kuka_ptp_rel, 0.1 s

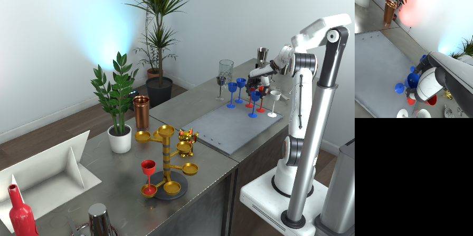R joints 46 39 72 21 70 -104, 627 -401 152, 0 1 -100, 94 35 1, 32, tips 21 29 176, 21 102 178, 9 62 105, -14 57 94, -30 55 84. Torso joints 585. Base. Camera -532 1072 1115, 67 -52 -53, -61 -79 0

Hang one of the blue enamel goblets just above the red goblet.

PTP_REL {A1 -0.07, A2 -0.62, A3 -0.15, A4 -0.50, A5 0.65, A6 0.41}
GRIP(14.9)
SET_thumb({thumb_x 0.0, thumb_y 2.4, thumb_z -0.1})
SET_index({index_x 0.1, index_y -1.3, index_z -0.2})
SET_middle({middle_x 0.0, middle_y 0.0, middle_z -1.2})
SET_little({little_x 0.1, little_y 0.0, little_z -1.2})
